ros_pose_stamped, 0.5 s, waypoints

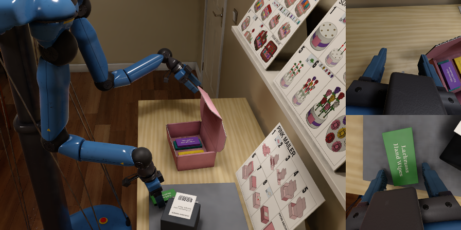R 371 -263 27, 25 8 -97, 31 -95 0, 72. L 603 307 202, 70 -25 -67, -34 -94 1, 65. Base. Camera 321 -1268 1049, 9 84 -54, 100 -10 1
right_pose: {position: {x: 0.3706, y: -0.2627, z: 0.0274}, orientation: {x: -0.979, y: -0.154, z: -0.129, w: 0.022}}
right_gripper: {position: 0.0721}
left_pose: {position: {x: 0.6030, y: 0.3071, z: 0.2018}, orientation: {x: 0.900, y: -0.155, z: 0.401, w: 0.072}}
left_gripper: {position: 0.0647}
base: {forward: 0.0000, left: 0.0000, turn_left: 0.000}

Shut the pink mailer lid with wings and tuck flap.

right_pose: {position: {x: 0.3707, y: -0.2636, z: 0.0289}, orientation: {x: -0.979, y: -0.154, z: -0.129, w: 0.022}}
right_gripper: {position: 0.0421}
left_pose: {position: {x: 0.6032, y: 0.3071, z: 0.2017}, orientation: {x: 0.900, y: -0.155, z: 0.401, w: 0.072}}
base: {forward: 0.0000, left: -0.0001, turn_left: 0.000}
